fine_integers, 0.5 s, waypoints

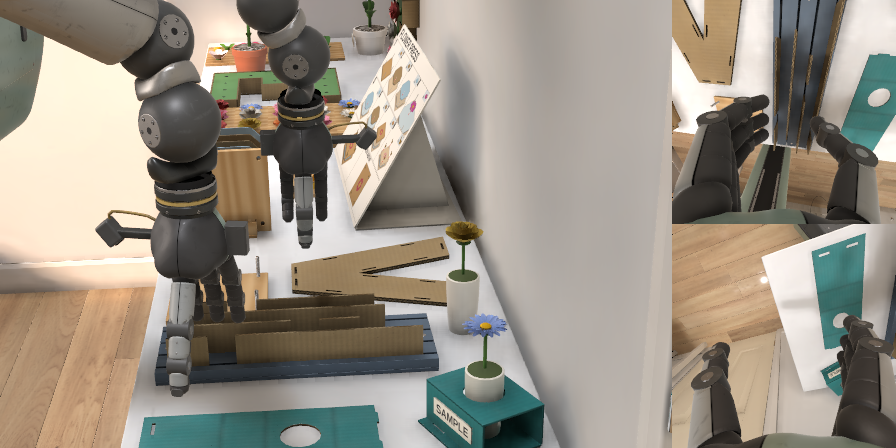R 475 -362 225, 0 0 -100, 0 100 0, 126, tips 0 -75 145, 23 74 147, 0 74 147, -23 74 147. L 514 30 197, -3 13 -99, 18 -98 -13, 48, tips 0 40 145, 23 -25 147, 0 -25 147, -23 -25 147. Camera 776 -1331 771, -15 91 -39, 99 15 -3
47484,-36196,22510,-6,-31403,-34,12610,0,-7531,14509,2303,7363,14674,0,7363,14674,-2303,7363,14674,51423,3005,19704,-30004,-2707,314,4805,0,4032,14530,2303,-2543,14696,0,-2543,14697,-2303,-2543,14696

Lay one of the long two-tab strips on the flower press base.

47487,-36206,22501,-25,-31400,-37,12610,0,-7528,14510,2303,7360,14675,0,7360,14675,-2303,7360,14675,51574,3081,12845,-29892,-2920,339,1694,0,2029,14494,2303,-1423,14707,0,-1423,14707,-2303,-1423,14707
